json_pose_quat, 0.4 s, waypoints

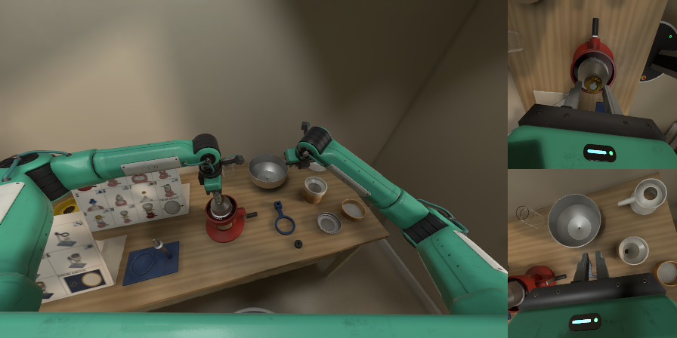R 657 -156 258, 48 8 -88, 16 -99 0, 13. L 528 131 230, 1 -2 -100, -99 -14 -1, 41. Base. Camera 137 0 763, 70 0 -72, 1 -100 0
{"right": {"position": [0.657, -0.156, 0.258], "rotation": [0.021, -0.965, -0.080, -0.248], "gripper": 0.013}, "left": {"position": [0.528, 0.131, 0.230], "rotation": [0.001, 0.756, -0.655, 0.010], "gripper": 0.041}, "base": [0.000, 0.000, 0.000]}

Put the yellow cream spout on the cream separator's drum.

{"left": {"position": [0.546, 0.166, 0.275], "rotation": [0.036, 0.859, -0.506, 0.071], "gripper": 0.013}}
